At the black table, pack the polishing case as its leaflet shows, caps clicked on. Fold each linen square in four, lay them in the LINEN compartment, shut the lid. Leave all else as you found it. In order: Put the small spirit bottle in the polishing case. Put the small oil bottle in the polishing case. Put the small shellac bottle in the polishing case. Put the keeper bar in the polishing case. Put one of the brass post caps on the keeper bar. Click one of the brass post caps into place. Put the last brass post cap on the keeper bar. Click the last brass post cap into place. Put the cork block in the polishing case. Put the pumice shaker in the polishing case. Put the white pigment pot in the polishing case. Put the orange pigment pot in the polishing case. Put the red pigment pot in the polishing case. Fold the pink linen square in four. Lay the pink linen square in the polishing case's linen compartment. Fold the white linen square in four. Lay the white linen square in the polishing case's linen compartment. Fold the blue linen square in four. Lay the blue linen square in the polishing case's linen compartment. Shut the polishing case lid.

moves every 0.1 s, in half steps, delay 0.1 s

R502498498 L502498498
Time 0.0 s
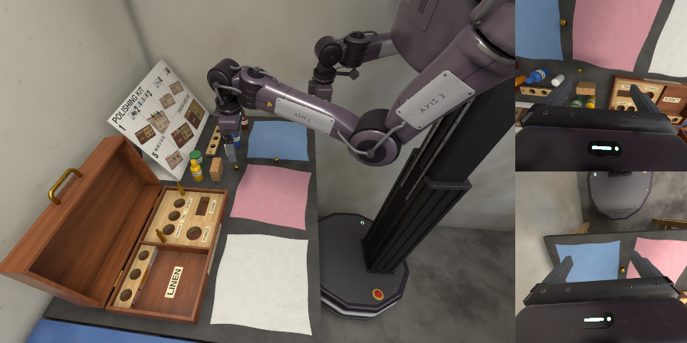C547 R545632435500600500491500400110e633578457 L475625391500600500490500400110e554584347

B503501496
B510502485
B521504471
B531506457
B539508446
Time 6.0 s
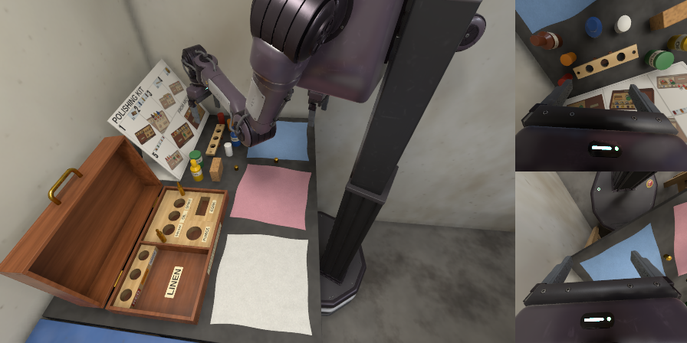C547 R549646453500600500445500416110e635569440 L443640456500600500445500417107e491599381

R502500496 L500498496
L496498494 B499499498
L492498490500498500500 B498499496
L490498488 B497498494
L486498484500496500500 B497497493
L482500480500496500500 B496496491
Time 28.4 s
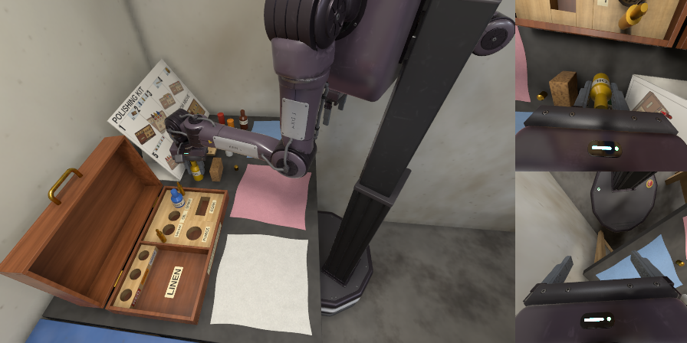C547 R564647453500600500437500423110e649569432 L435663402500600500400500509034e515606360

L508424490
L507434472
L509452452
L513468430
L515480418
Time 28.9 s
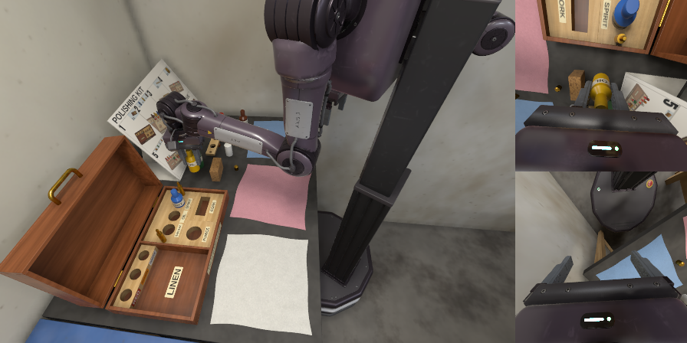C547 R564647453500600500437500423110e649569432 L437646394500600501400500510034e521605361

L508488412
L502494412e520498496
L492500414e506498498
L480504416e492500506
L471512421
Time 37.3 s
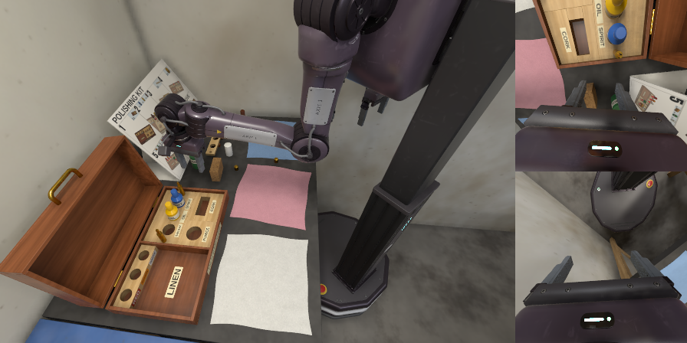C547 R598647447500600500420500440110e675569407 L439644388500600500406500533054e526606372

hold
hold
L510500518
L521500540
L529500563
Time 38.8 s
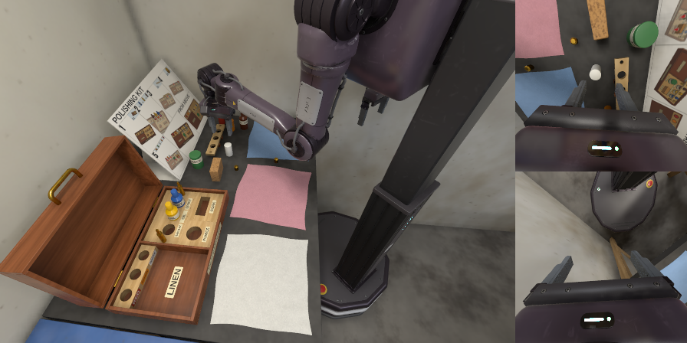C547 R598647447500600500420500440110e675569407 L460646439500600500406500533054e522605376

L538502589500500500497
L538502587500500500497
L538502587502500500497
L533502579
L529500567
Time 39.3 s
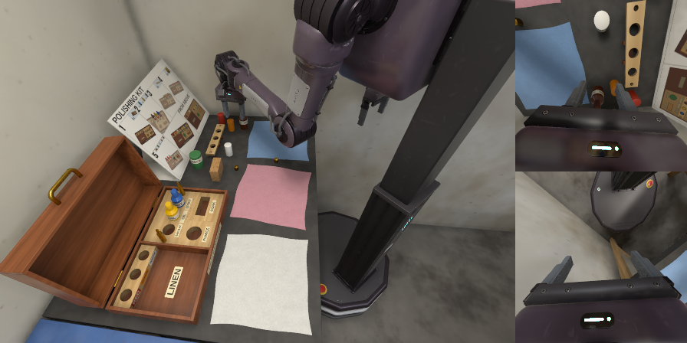C547 R598647448500600500420500440110e675569407 L470647464500600500406500533051e516602388

L523500550
L515500534
L506498516
hold
L500498498500500500500
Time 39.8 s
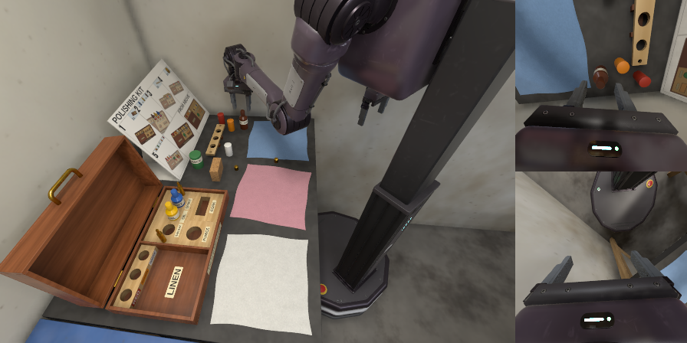C547 R598647448500600500420500440110e675569407 L474647474500600500406500533051e515600393

hold
L500502498
L502512498
L502524498
L500538498
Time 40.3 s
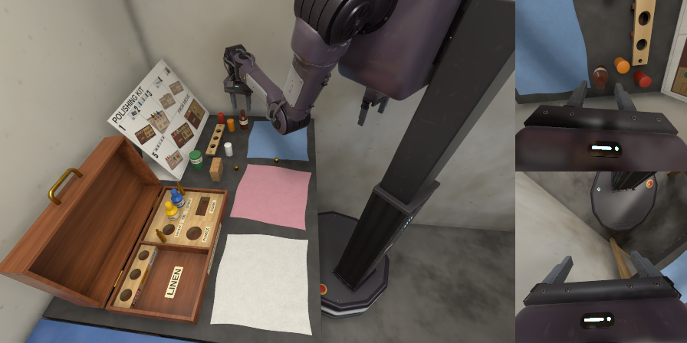C547 R598647448500600500420500440110e675569407 L474649474500600500406500533051e515600394

L500548498
L502552498
L502550500
L500538500500500502500
L500522500
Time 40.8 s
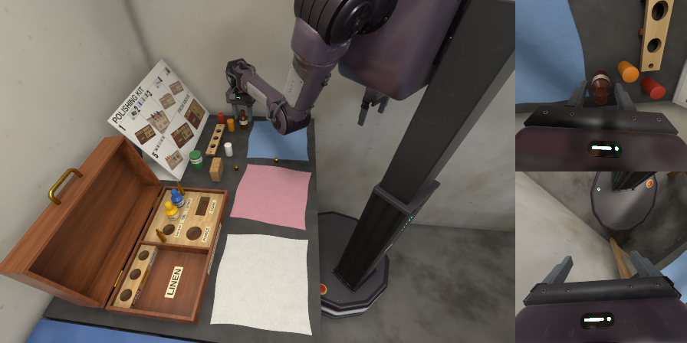C547 R598647448500600500420500440110e675569407 L475662474500600500406500533051e515600394

L500508498
hold
hold
hold
L500500498
L498500496
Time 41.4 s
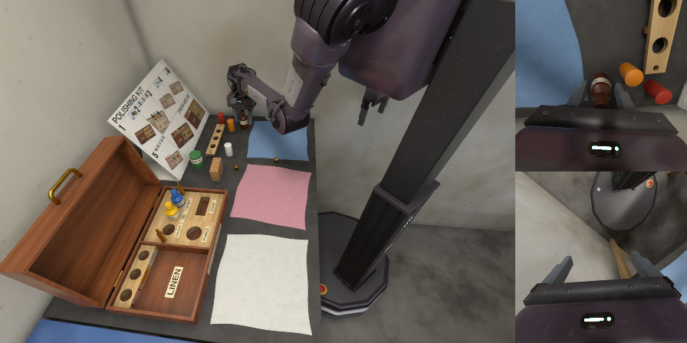C547 R598647447500600500420500440110e675569407 L475665474500600500406500533051e515600394

hold
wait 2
L500498498500500500460
L500498498500500500460
L500498498500500500460
L500498498500500500460
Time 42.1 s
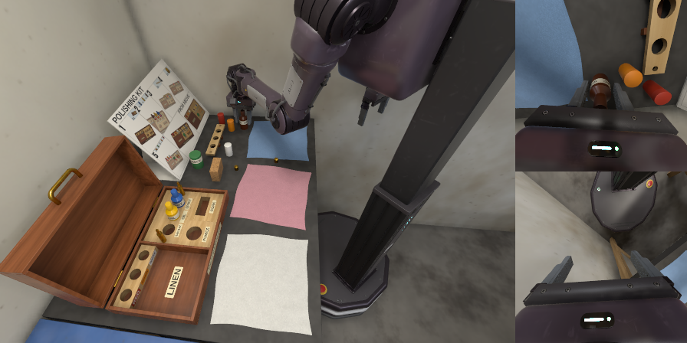C547 R598647448500600500420500440110e675569407 L474665474500600499406500533035e515600394

L500498498502500500465
hold
L502500498500500500500
hold
hold
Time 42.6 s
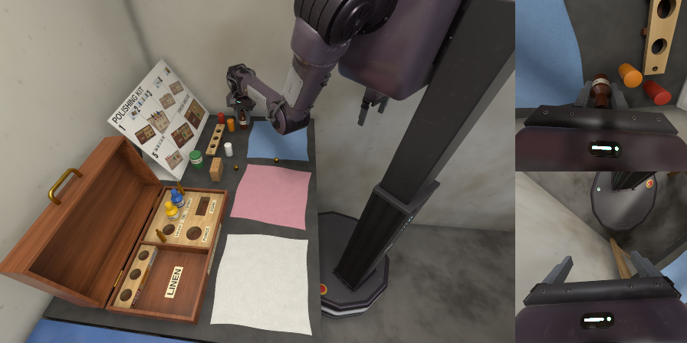C547 R598647448500600500420500440110e675569407 L474665474499600500406500533034e515600393

hold
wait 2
L500478496
L500456494
L498436490
L496426480
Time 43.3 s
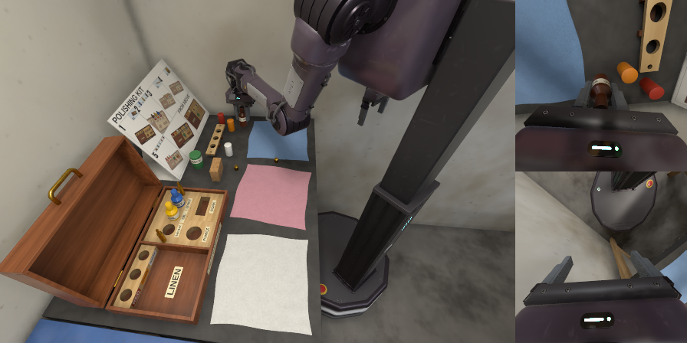C547 R598647448500600500420500440110e675569407 L474659474500600500406500533034e515601393

L489436462500498500500
L485456442500496500500
L481478422500494498500
L476490412500494498500
L476496408500494500500
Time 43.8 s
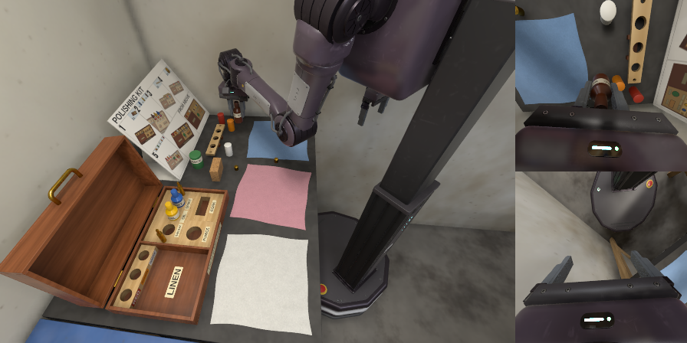C547 R598647447500600500420500440110e675569407 L470646457500600500404500529034e520604382

L476496406500494500500
L476496406498494500500
L476496408498494500500
L476498408500494500500e523502460
L476498408500494500500e525500466
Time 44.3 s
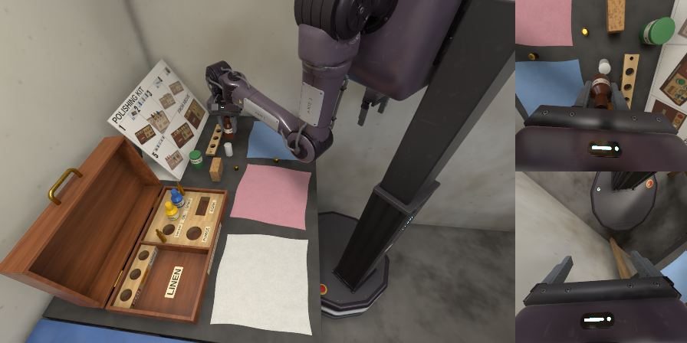C547 R598647447500600500420500440110e675569407 L463645431500600500403500524034e528606370

L476496408500494500500
L476496408500494500500
L476496408498494502500
L474498408498494500500
L472498408500494500500
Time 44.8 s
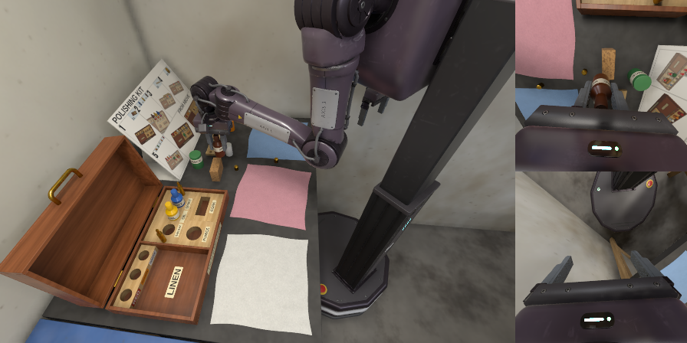C547 R598647447500600500420500440110e675569407 L456645409500600500402500519034e534605366

L472500408
L470500409498496500500
L468498411498496500500
L468498411500496502500
L470500411500496502500
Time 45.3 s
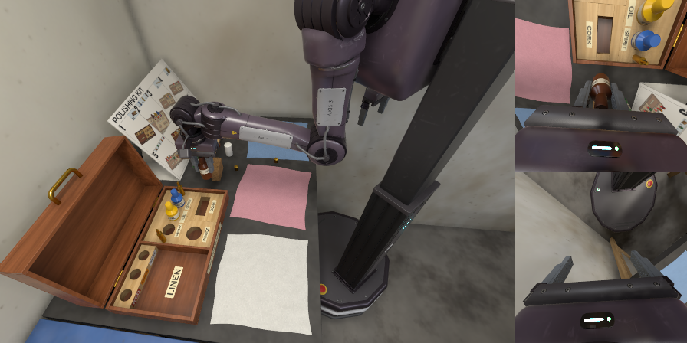C547 R598647447500600500420500440110e675569407 L447645381500600501401500514034e535605370

L470500411500496500500
L468500411498496500500
L468500411498496500500
L466502411
L461508419500496502500
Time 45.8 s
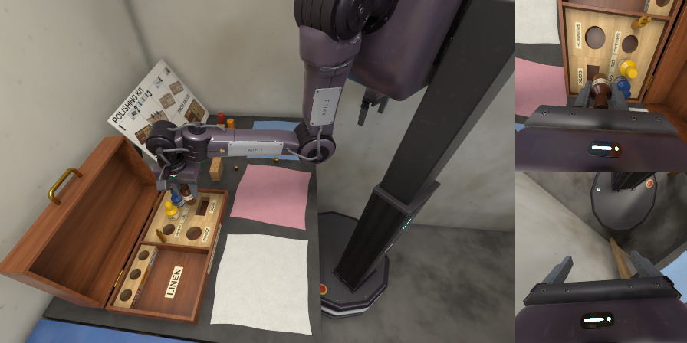C547 R598647447500600500420500440110e675569406 L438646357501600500401501511034e525606370

L455514433
L451522455
L452526473
L460522485
L472514493
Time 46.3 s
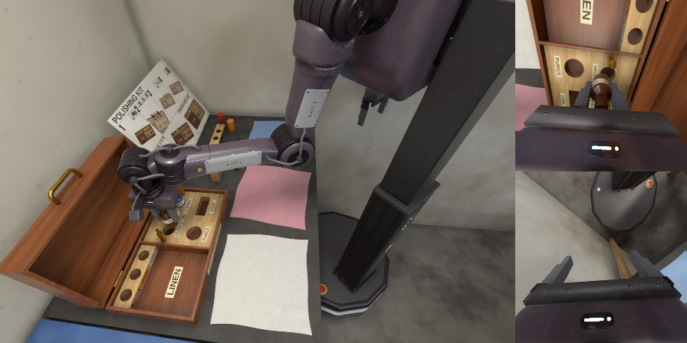C547 R598646447500600500420500440110e675569406 L426651345500600501400500510034e514604367

L488506496
hold
L502498500
hold
hold
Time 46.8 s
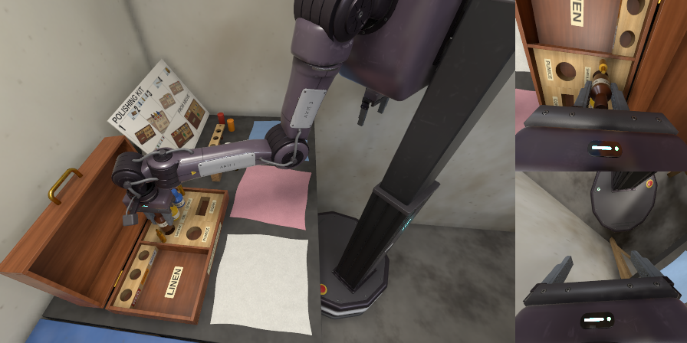C547 R598647447500600500420500440110e675569406 L423653345500600500400500510034e511604366

L504502500
L504506498
L504508498
L504506500
L502508500
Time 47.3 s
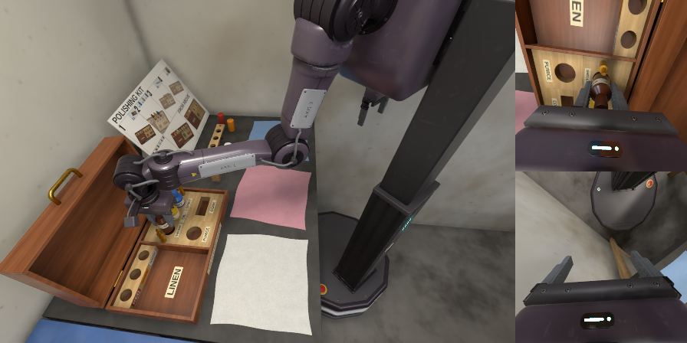C547 R598646447500600500420500440110e675569407 L423655345500600501400500510034e511604366

L502508500
L502508500
L504508500
L504508500
L502508500
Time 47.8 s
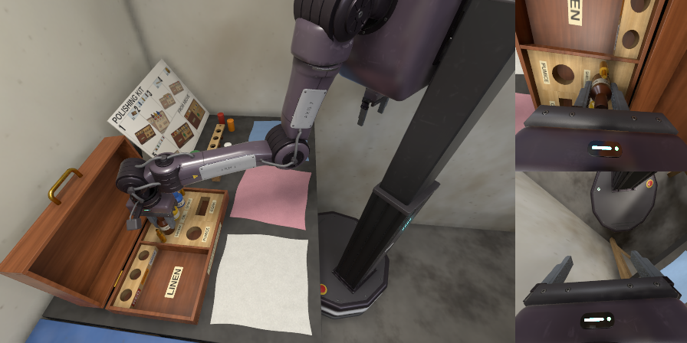C547 R598646447500600500420500440110e675569407 L423658345500600500400500510034e511604366

L502508500
L502508500
L502508500
L502508500
L502506500
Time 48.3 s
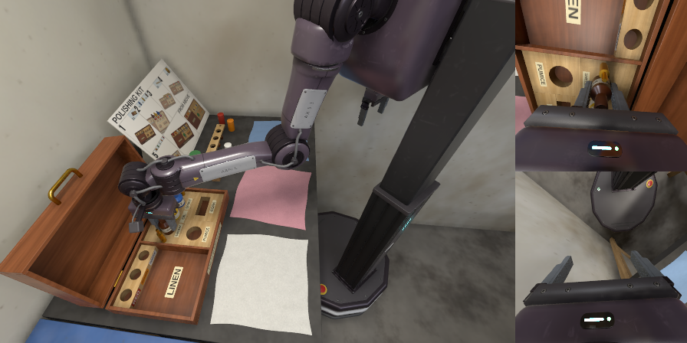C547 R598646447500600500420500440110e675569407 L423661345500600501400500510034e511604365

L502508500
L502508500
L502506498
L502504498
L504504500
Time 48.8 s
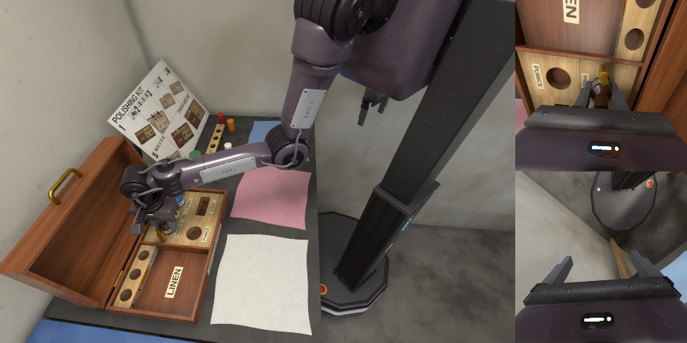C547 R598646447500600500420500440110e675569407 L423663345500600500400500510034e511604365

L502498500
hold
hold
hold
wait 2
L504498500500500500520
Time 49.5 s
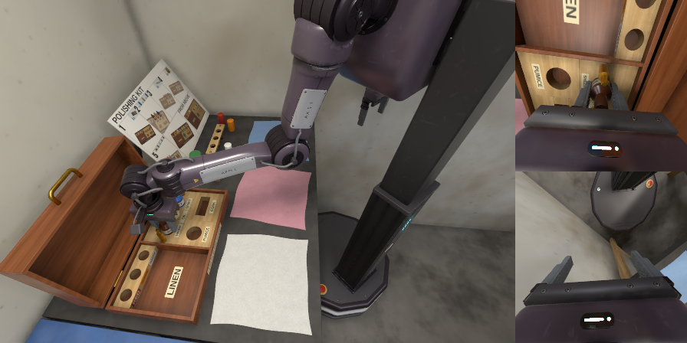C547 R598646447500600500420500440110e675569407 L423663345500600500400500510034e511604365

hold
hold
hold
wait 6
L504498502
hold
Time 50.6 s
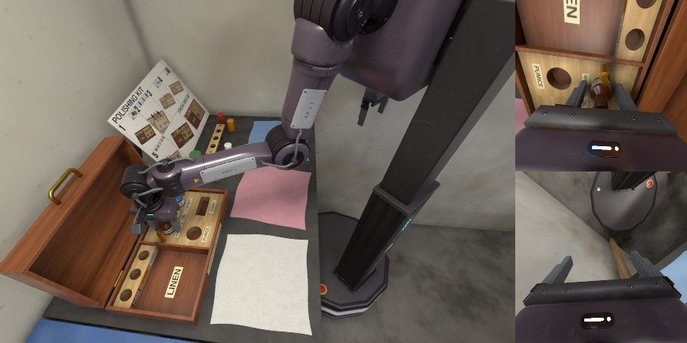C547 R598646447500600500420500440110e675569407 L423663345500600500400500510054e511604365

hold
hold
L502478500
L502454500
L500430500
L502418504
